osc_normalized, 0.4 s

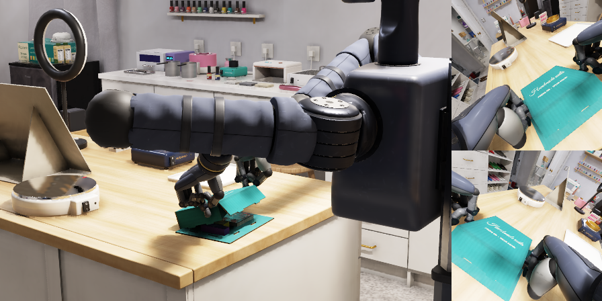R 441 -89 56, -5 21 -98, 98 19 -1, 0, tips 21 44 80, 17 47 124, 6 43 74, -10 40 67, -22 39 60. L 428 82 56, -3 -21 -98, -100 6 1, 0, tips 21 -44 80, 17 -47 124, 6 -44 74, -10 -40 66, -22 -39 60. Base. Camera -500 1237 538, 59 -78 -23, -80 -60 -2

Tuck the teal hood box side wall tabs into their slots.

[-0.036, 0.006, -0.104, -0.070, -0.032, -0.025, 1.00, 0.000, 0.000, 0.000, 0.000, 0.008, -0.001, 0.000, 0.000, 0.000, 0.000, 0.000, 0.000, 0.000, 0.000, 0.000, -0.034, -0.011, -0.103, 0.072, -0.019, 0.024, 1.00, 0.000, 0.000, 0.000, -0.001, -0.006, -0.002, 0.000, 0.000, 0.000, 0.000, 0.000, 0.000, 0.000, 0.000, 0.000, 0.000, 0.000, 0.000]
